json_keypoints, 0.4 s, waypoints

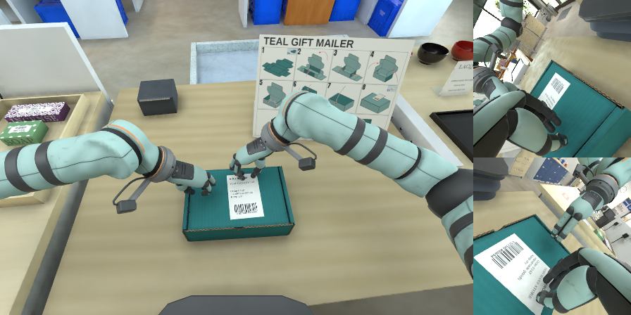R 433 -27 100, 0 0 -100, -7 100 0, 13, tips 13 27 105, 18 52 105, 3 53 105. L 385 88 107, 17 2 -99, -7 100 1, 13, tips 13 -26 105, 18 -52 105, 3 -52 106. Base. Head 0 45. Camera 146 1 547, 60 0 -80, 0 -100 0
{"right": {"points": [432.4, -26.2, 219.8, 434.0, -43.0, 99.9, 431.8, -10.0, 99.8], "thumb": [13.1, 26.7, 104.7], "index": [17.6, 52.2, 105.3], "middle": [3.3, 52.6, 105.5]}, "left": {"points": [364.9, 85.2, 225.7, 384.0, 104.0, 107.6, 386.3, 71.2, 107.3], "thumb": [12.7, -26.5, 104.7], "index": [17.9, -51.8, 105.1], "middle": [3.3, -52.0, 105.5]}, "base": [0.0, 0.0, 0.000], "head": [0.000, 0.780]}

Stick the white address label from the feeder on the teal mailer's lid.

{"right": {"points": [431.7, -27.4, 209.3, 433.9, -43.8, 89.3, 431.8, -10.9, 89.3], "thumb": [13.2, 26.8, 104.7], "index": [17.4, 52.1, 105.9], "middle": [3.3, 52.5, 105.5]}, "left": {"points": [364.6, 84.7, 200.4, 383.7, 103.2, 82.3, 385.9, 71.0, 82.0], "thumb": [12.6, -25.5, 104.5], "index": [17.9, -52.0, 105.2], "middle": [3.3, -51.9, 105.8]}, "base": [-0.1, 0.0, 0.000]}
